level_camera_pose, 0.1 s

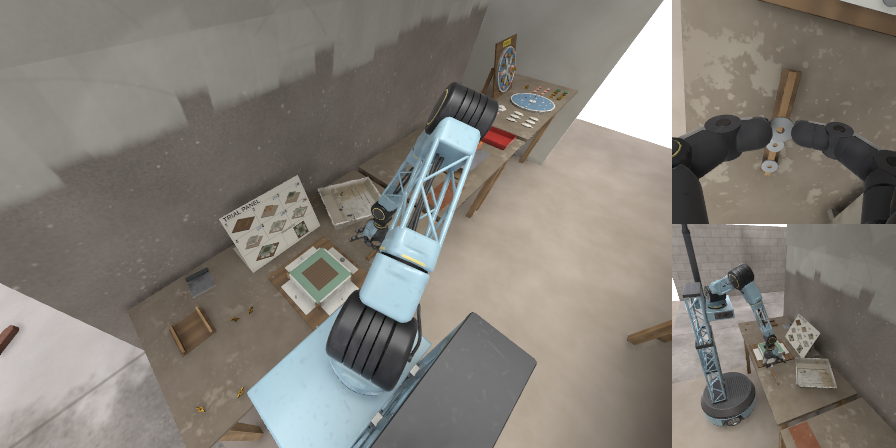R 178 997 695, -4 100 4, -80 -5 60, 14, tips 0 -22 158, 30 109 169, 0 16 160, -30 114 166. Base. Head -43 50. Camera 1082, 0 77 64, 100 0 0
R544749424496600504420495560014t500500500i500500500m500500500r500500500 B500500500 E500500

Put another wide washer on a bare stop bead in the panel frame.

R536747413496600502406495534000t500502499i500497501m500496499
